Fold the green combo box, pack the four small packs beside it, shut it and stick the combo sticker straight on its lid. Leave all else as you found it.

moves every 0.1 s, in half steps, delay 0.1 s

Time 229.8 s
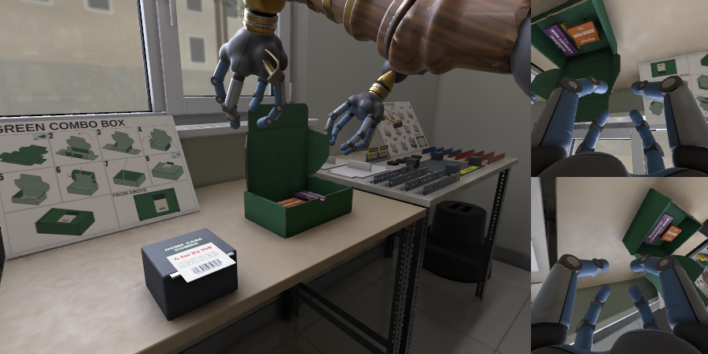C515 R558533482439578487424438482060t500460679i539501679m500540679r460500679e697444461 L489504416480585549459538417066t500542678i543500679m500457678r457500679e562488305

R459520531442514501500 L522446545492482497500
R451526512440516502500 L530452555492484497500
R445534489438518503500 L536462563491484495500
R461528480455512502500 L545476570494486496500
R486512487 L551490574495488498500
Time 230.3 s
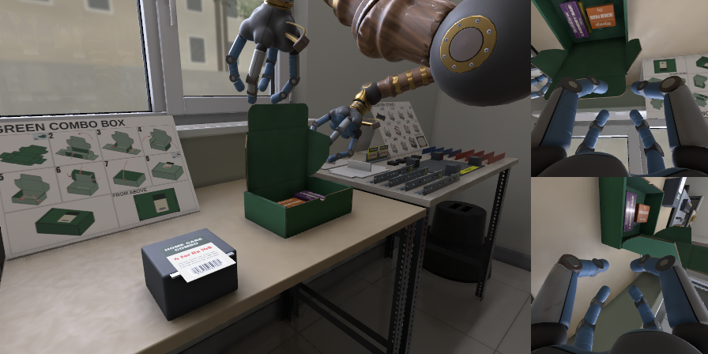C515 R546540485434561456426439528060t500460679i539501679m500540679r460500679e673455459 L497492431476589539474533409066t500542678i543500679m500457678r457500679e556487324

R502498495499502498500 L556500574495490498500
R503496497502502499500 L559502575497490497500
L540502552497494497500
L515500520499498498500
hold
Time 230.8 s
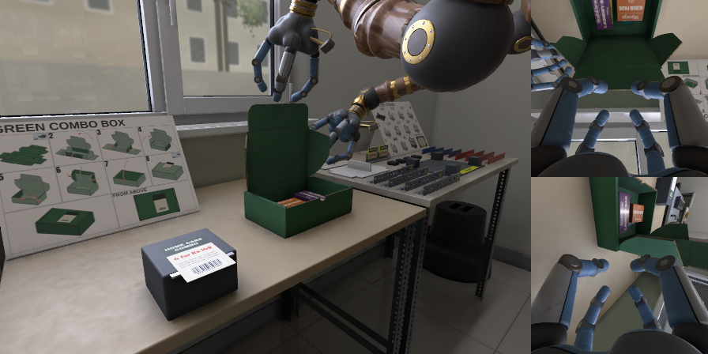C515 R545541484433559455426440531060t500460679i539501679m500540679r460500679e669457458 L510492449474591533482529406066t500542678i543500679m500457678r457500679e555483340

hold
hold
hold
R504498498
R506498498 L501498497
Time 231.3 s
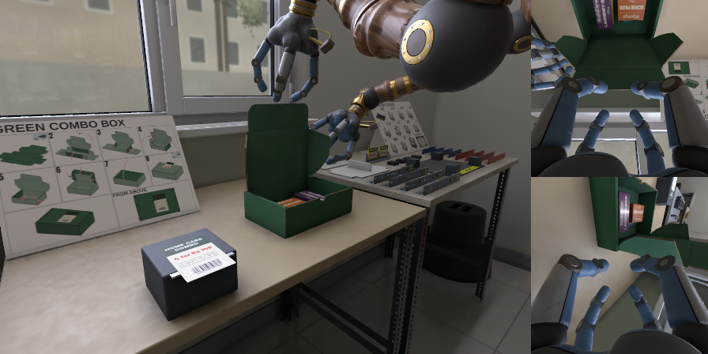C515 R545541484433560455426440531060t500460679i539501679m500540679r460500679e669457459 L510492448475591533483530406066t500542678i543500679m500457678r457500679e555483340

L500496496
hold
hold
hold
L501518493500498500500t500498500i498500500m500502500r503500500
L502536490500496500500t500496500i495500500m500507500r505500500
